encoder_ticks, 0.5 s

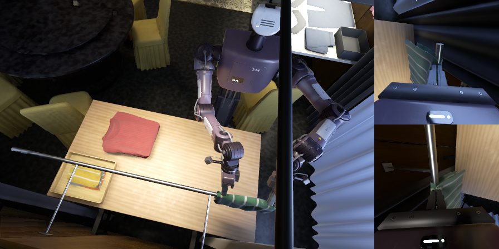R joints 54 -10 -17 75 -10 -93 -61, 710 -26 1318, 59 7 -80, -81 1 -59, 2. L joints 94 36 -77 77 -70 -21 32, 711 171 1316, 64 -10 -76, 76 -1 65, 2. Torso joints 939. Base. Camera 905 -188 2265, -45 -5 -89, -19 98 4
2658,1936,1859,2904,1937,986,1356,2,3114,2459,1176,2928,1251,1807,2411,2,939,0,0,2048

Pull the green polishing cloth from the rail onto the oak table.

2653,1935,1859,2923,1936,971,1357,4,3118,2466,1182,2946,1238,1806,2424,4,939,0,0,2048
